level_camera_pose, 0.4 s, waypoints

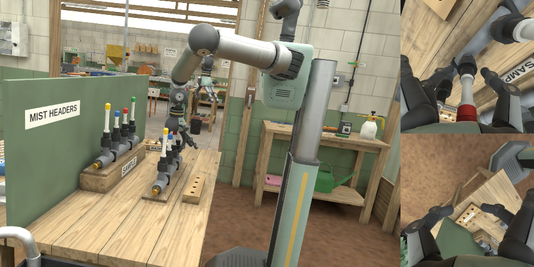R 39 200 1798, -1 100 0, 69 0 -72, 47, tips 0 -33 129, 23 103 129, 0 31 130, -23 103 129. L -76 362 1217, 0 100 1, -87 1 -50, 51, tips 0 36 145, 23 -102 129, 0 -33 146, -23 -100 131. Base. Camera 483, 3 22 97, 99 -12 0
R510550700499600500569500428047t500500500i500500500m500500500r500500500 L481590554500600501413501450051t500500500i500500500m500500500r500500500 B500500500

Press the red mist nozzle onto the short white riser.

L481590554501600500413501450054t500502500m500498500r500496496
